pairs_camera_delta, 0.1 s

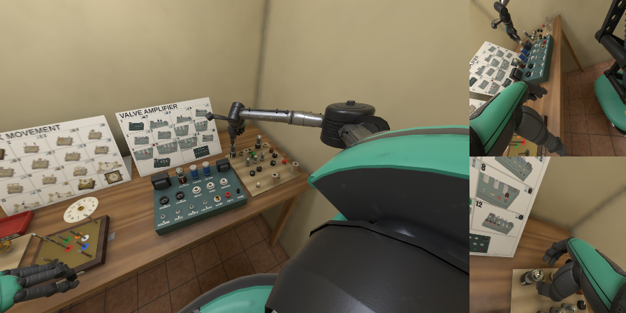R -8 -83 771, -2 73 68, 6 -68 73, 39, tips 15 20 124, 24 74 125, 6 73 125, -10 40 66, -22 39 59. L -384 298 299, -1 73 68, -62 53 -58, 96, tips 15 12 123, 21 -106 124, 4 -106 125, -13 -107 122, -28 -104 102. Base. Head -37 42. Camera 589, 1 -73 -68

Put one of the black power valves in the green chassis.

R: position x=+0 y=+13 z=+10 rotation rx=-0.5 ry=+0.3 rz=-0.4 grip=-1 thumb thumb_x=+0 thumb_y=+1 thumb_z=+0 index index_x=+0 index_y=+0 index_z=+0 middle middle_x=-1 middle_y=+0 middle_z=+0 ring ring_x=+0 ring_y=+0 ring_z=+0 little little_x=+0 little_y=+0 little_z=+0 | L: position x=+0 y=+0 z=+0 | base forward=+0 left=+0 turn_left=+0.0
